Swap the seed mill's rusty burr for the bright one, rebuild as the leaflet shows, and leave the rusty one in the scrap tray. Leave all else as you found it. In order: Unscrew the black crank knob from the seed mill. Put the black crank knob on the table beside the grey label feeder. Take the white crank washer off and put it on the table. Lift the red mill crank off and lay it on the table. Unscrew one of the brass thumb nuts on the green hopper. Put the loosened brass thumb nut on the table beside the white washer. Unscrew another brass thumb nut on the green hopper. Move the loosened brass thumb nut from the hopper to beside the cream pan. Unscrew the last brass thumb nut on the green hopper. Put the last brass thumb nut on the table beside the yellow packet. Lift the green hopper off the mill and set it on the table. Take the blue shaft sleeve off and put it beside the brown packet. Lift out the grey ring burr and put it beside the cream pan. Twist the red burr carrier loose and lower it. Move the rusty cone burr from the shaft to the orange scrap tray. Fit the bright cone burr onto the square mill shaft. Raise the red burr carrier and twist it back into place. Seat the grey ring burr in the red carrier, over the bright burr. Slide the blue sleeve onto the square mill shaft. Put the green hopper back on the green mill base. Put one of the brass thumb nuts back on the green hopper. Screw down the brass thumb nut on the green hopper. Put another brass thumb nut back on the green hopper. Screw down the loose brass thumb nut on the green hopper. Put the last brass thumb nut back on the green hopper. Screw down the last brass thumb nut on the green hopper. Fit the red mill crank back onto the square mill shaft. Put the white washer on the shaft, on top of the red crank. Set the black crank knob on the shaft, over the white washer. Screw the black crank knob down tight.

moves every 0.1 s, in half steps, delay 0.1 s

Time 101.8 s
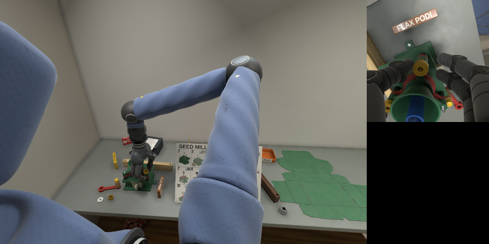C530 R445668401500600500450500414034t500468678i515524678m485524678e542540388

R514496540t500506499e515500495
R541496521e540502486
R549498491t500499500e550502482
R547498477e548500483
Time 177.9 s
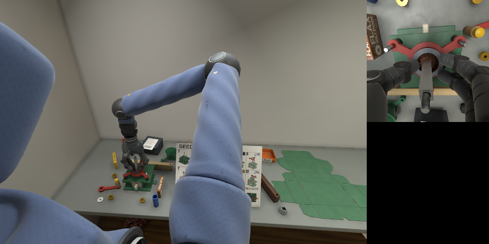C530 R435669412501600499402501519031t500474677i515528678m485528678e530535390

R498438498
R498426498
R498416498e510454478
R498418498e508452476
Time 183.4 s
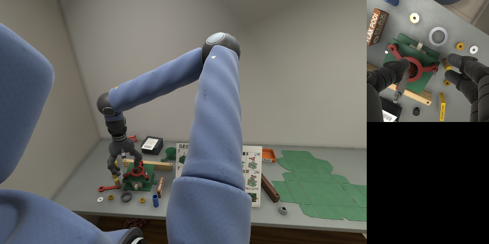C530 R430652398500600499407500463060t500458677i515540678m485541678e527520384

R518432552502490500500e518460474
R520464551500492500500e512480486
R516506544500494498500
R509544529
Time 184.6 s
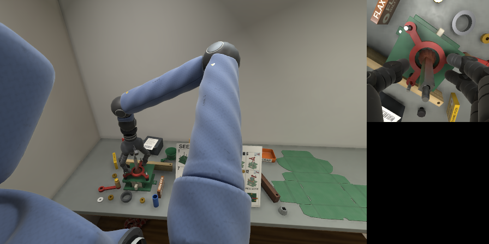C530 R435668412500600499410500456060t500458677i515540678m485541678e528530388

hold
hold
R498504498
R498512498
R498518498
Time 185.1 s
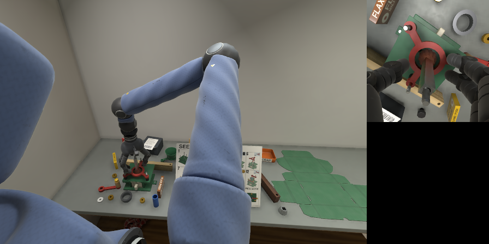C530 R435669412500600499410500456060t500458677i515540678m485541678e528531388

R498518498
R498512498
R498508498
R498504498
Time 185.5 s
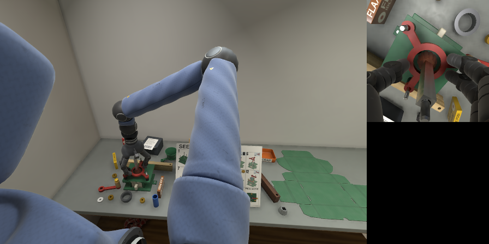C530 R435673412500600499410500456060t500458677i515540678m485541678e527533390

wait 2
Rt500505500i500495500m500495500
hold
Rt500505500i500495500
Rt500506500i500499500m500495500
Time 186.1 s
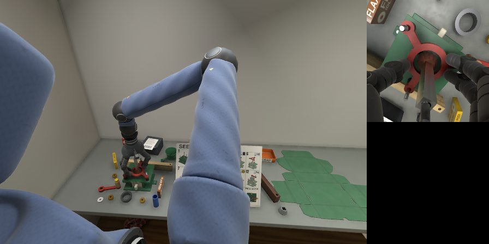C530 R435673412500600500410500456054t500461677i515537678m485537678e527533390

Rt500506500m500495500
Rt500506500i500501500
Rt500506500m500495500
Rt500502500m500495500
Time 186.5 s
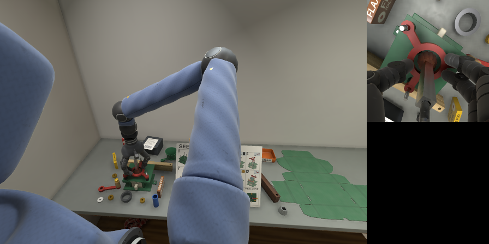C530 R435673412500600500410500456047t500466677i515537678m485534678e527533390

Rt500502499i500499500m500499500
Rt500517495i500487497m500488497
Rt500532487i500475493m500476492
Rt500542480i500469489m500467488
R498498498
R498494498
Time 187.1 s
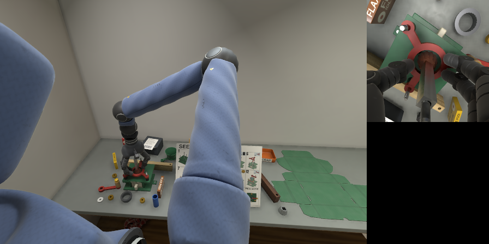C530 R435673412500600499410500456046t500466677i515535678m485534678e527533390

R498486498
R497476496
R497466496
R498456498e502474489
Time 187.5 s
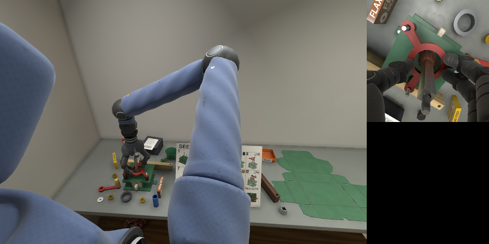C530 R436668412500600499410500456046t500466677i515535678m485535678e528531388

R496458499e500474490
R496468499e500484492
R498480498
R498488498
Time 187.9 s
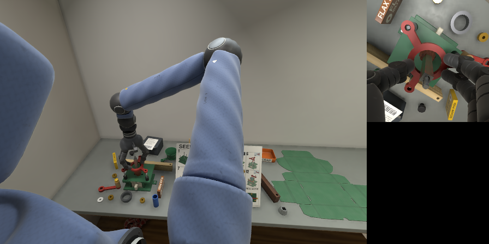C530 R435662412500600500410500456046t500466677i515535678m485535678e529526386

hold
hold
R498498498498468498500
R498498498500436498500
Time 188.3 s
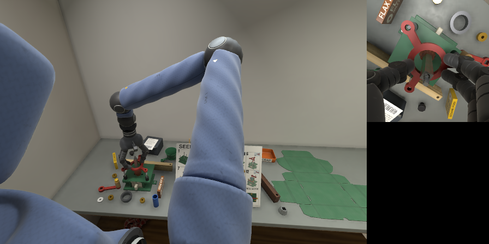C530 R435662412501600499415500447046t500466677i515535678m485535678e528525386

R497496496500428500500e488478492
R497498496500432500500
R498506498500458500500
R498516498
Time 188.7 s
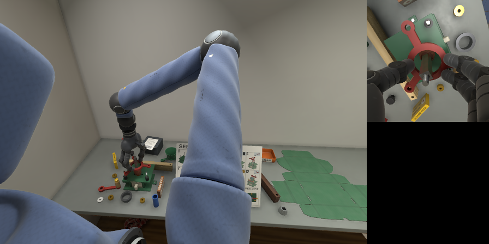C530 R435662411501600499448499415046t500466677i515535678m485535678e525522385

R500530500e496520511
R500542500e495528515
R498540498e495530515
R495532497
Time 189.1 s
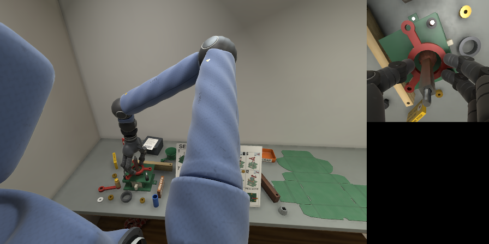C530 R436671412501600499448499415046t500466677i515535678m485535678e524527387

R497526496
R500520498
R500514498
R498510498
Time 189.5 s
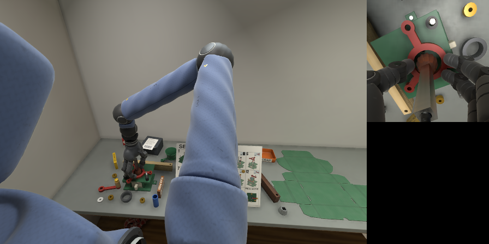C530 R436676411501600499448499415046t500466677i515535678m485535678e523530389

R496506499
R498504498
R498500498
hold
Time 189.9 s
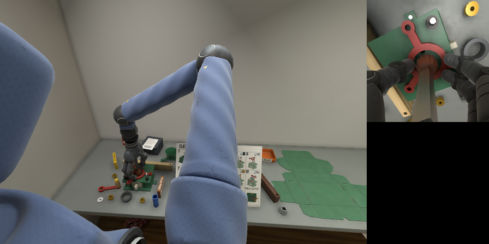C530 R435678411500600499448499415046t500467677i515535678m485535678e523531390

hold
R498502498t500538484i500472491m500470490
Rt500522492i500484495m500483495
Rt500501499i500498499m500498499
Rt500494500i500503500m500504500
Rt500492500i500504500
Rt500492501i500505501m500505501
Rt500493500i500503500m500503500
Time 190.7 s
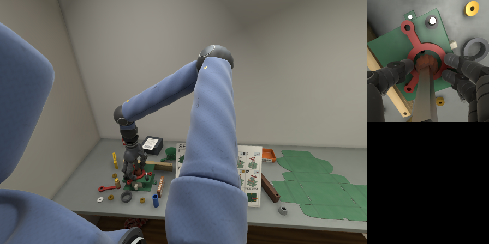C530 R435678411500600499448499415052t500462676i515537678m485537678e523532390

R498500498500498500500t500495501i500501500m500501500
R498496498
R500492500500496500500
R500490500500494500500t500502500
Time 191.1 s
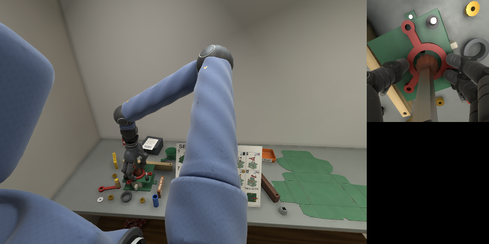C530 R435677412500600499449499414060t500456677i515539678m485539678e524531389

R500490498500494500500t500503500
R500492498
Rt500502500
hold
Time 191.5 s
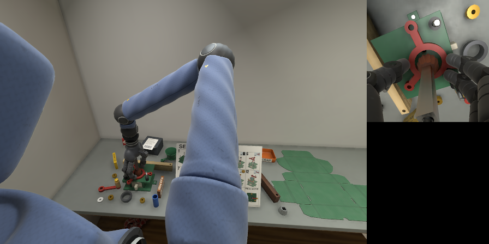C530 R436676412500600499452499412057t500459677i515539678m485539678e524530389

hold
Rt500509500i500492500m500491500
Rt500513500i500488500m500488500
Ri500488500m500489500
Rt500511497i500492498m500492498
Rt500502500i500498500m500497500
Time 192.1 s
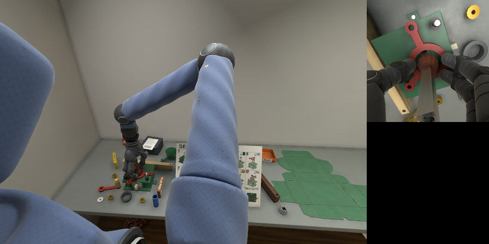C530 R436676412500600499452499412034t500471677i515528678m485528678e524530389

Ri500499500
R495500497
Rt500499500
R498502498
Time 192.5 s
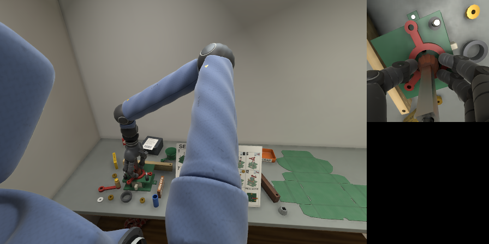C530 R436676412500600499452499412032t500471677i515527678m485527678e524530389

R498504498
hold
R498500498t500501500
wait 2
Ri500496501m500495500
hold
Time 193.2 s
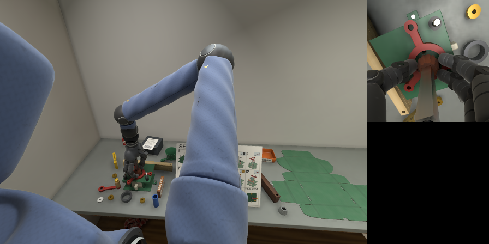C530 R436677412500600499452499412032t500471677i515526678m485526678e524531389

Ri500496500m500495500
Ri500494500m500495500
Ri500494500m500499500
Ri500499500
Rt500517495i500489496m500488496
Rt500531486i500478490m500477490
Rt500541479i500470485m500469485
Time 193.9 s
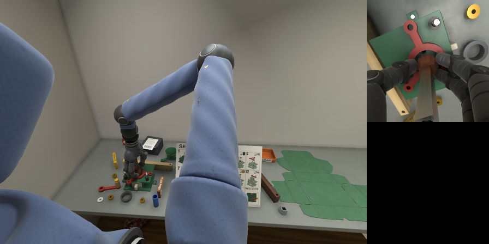C530 R436677412500600499452499412025t500473676i515521678m485521678e524531389

Rt500539480i500470486
R498496498m500469486
R498494498
R498492498496500501500
R500492500487500507500
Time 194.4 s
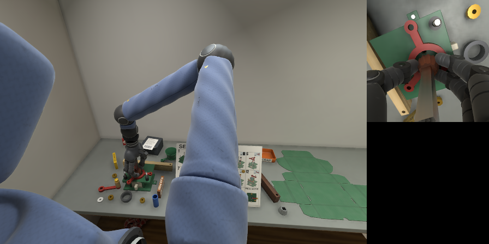C530 R436677412500600498452498412024t500474676i515520677m485521678e524531389

R498494500494500503500e510504500
R497494496521500490500e461476497
R495494495519500490500
R496494499487500507500
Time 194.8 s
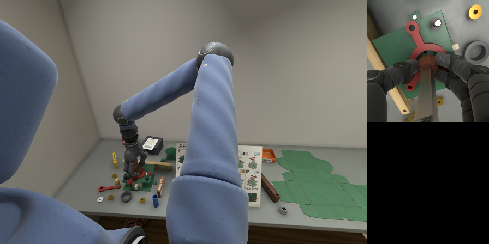C530 R436676412502600503452504412023t500474676i515520677m485520678e522529389

R500494502483500509500
R500496498511498494500
hold
R494494499489500506500e520512500
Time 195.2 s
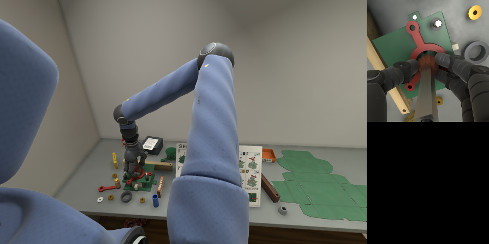C530 R436676412502600502453503412023t500474676i515520677m485520678e521529389

R500494502485502509500
R500496498511500494500
R495496497515500491500
R496494499489500506500
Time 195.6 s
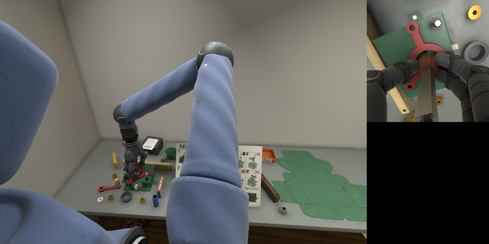C530 R436676412502600502452503412023t500474676i515520677m485520678e521528389

hold
R500496498511500494500
hold
R496496499489500506500
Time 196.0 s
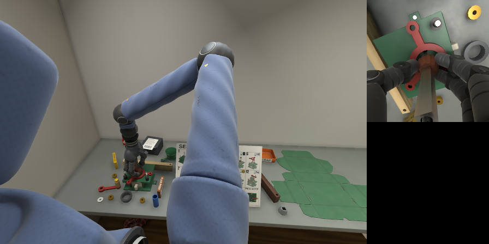C530 R436676412503600502452503412023t500474676i515520677m485520678e521528389

R500496502
R500496498511500494500e475484499
hold
R493494497489500506500
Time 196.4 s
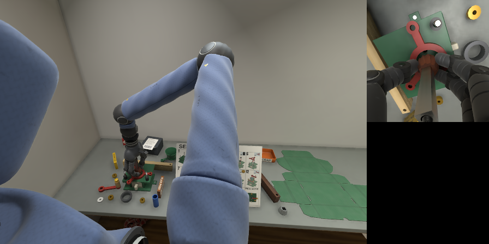C530 R436675412503600503452503412023t500474676i515520677m485520678e521528389

R500494502
R500496498511500494500
R495496497517500491500
R496494499489500506500
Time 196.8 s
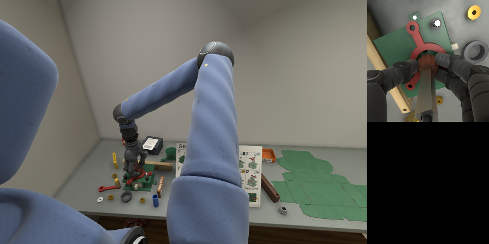C530 R436675412502600503452504412023t500474676i515520677m485520678e521528389

hold
R500496498511498494500e471482497
hold
R493494497489500506500
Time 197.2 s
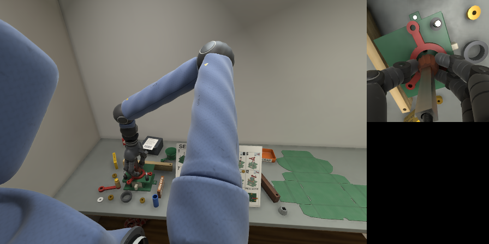C530 R436675412503600503453504412023t500474676i515520677m485520678e521527388

R500496502483502509500
R500496498511500494500
hold
R496494499489500506500
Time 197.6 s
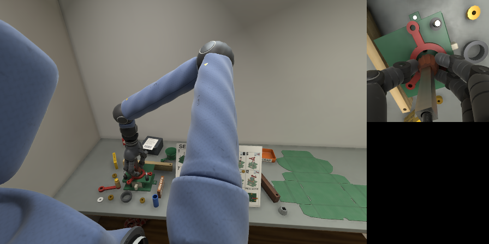C530 R436675412503600503452504412023t500474676i515520677m485520678e521527388

R500494502480500512500
R502496500496500503500
R497496496509500494500
hold
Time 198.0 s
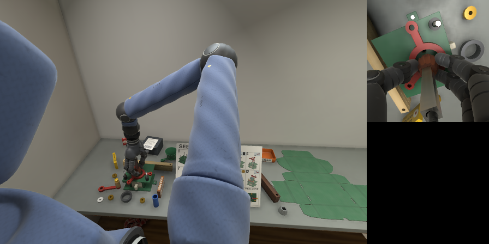C530 R436675412500600498452498412023t500474676i515520677m485520678e524529389

hold
hold
Rt500520492i500485494m500484494
R498496498502500500500t500499500i500499500m500499500
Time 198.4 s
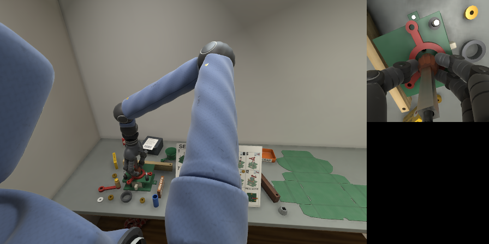C530 R436674412500600499452499412024t500474676i515520677m485520678e524529388

Rt500498500i500501500m500501500
Rt500498500i500503500m500502500
Rt500498500i500504500m500504500
Rt500496500i500508500m500508500
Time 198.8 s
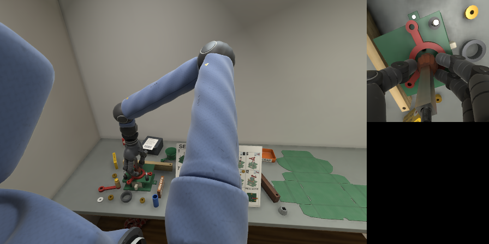C530 R436674412500600499452500412030t500470676i515523678m485523678e524529388

Rt500495500
Rt500498500
Rt500501500
hold
R498502498
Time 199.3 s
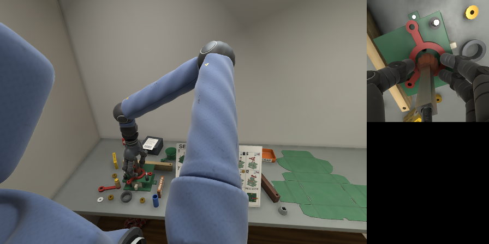C530 R436674412500600499452500412039t500468676i515530678m485530678e524529388

R498508498
R498510498
R498510498
R498506498
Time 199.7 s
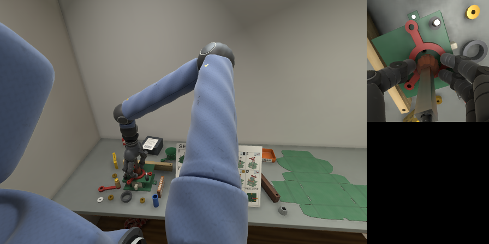C530 R436676412500600499452500412038t500469676i515530678m485530678e524530389

R498502498
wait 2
Rt500504500i500496500m500495500
hold
Rt500504500i500496500
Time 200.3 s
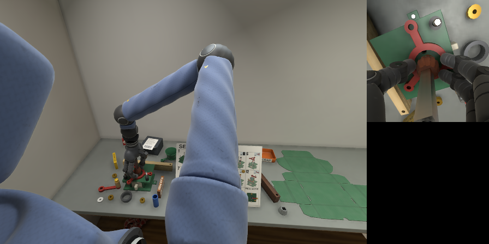C530 R436677412500600499452499412035t500470676i515528678m485528678e524531389

Rt500499500i500496500m500495500
Ri500496500m500495500
Ri500496500
Ri500496500m500495500
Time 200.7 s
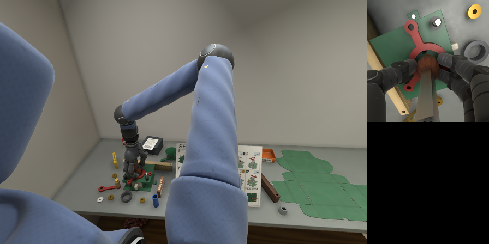C530 R436677412500600499452499412030t500470676i515523678m485523678e524531389

Ri500495500m500501500
Rt500507498i500495498m500495498
Rt500523492i500485494m500484494
Rt500536484i500474488m500472488
Rt500530486i500477490m500476490
R498496498t500526489i500479492m500478492
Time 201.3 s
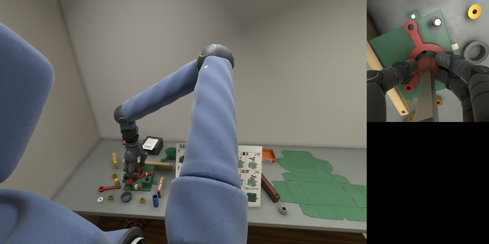C530 R436677412500600499452499412024t500474676i515521677m485521677e524531389

R500494498
R500492498493500503500
R498492498481500510500t500529487i500476490m500475489e527516501
R498494500494500503500t500533484i500473488m500472487
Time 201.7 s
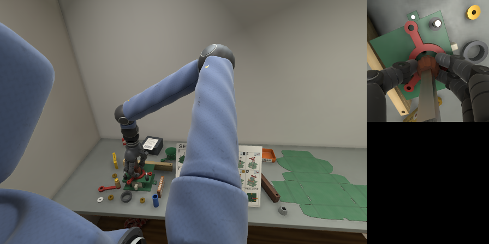C530 R436677412498600495452494412024t500474675i515521677m485521678e527532389

R497494496526500485500
R495492495t500534484i500472488m500470487
R496494499485500507500t500536482i500470486m500469485
R500494502480500512500i500471487m500470486
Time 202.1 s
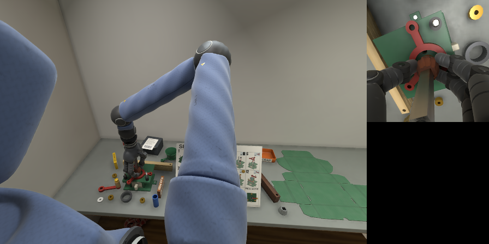C530 R436676411502600501452502412024t500473676i515520677m485520677e525530389

R502496500515500493500
hold
R493494497485500507500e525514501
R500494500479500510500
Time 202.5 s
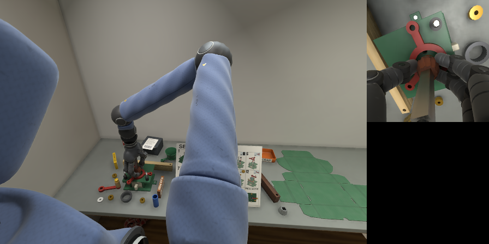C530 R436676411502600501452502412024t500473675i515520677m485520677e524530389

R502496500515500493500
R495494497521500490500
R495494497485500507500
R500496500481500510500
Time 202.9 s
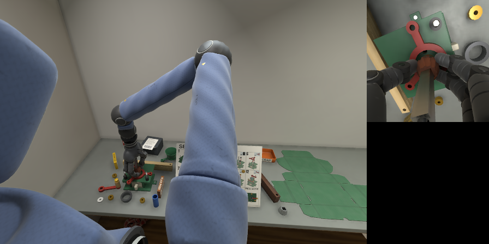C530 R436675411502600501452502412024t500473675i515520677m485520677e525530389

R500496500517500493500
R495494497521500490500
R495494497485500507500e527516501
R500496500
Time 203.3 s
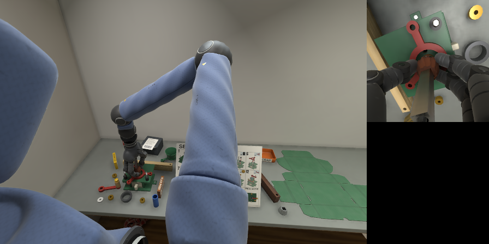C530 R436675411502600501452502412024t500473675i515520677m485520677e525530389

R500496500515500493500
R495494497
R495492497485500507500
R500494500479500510500
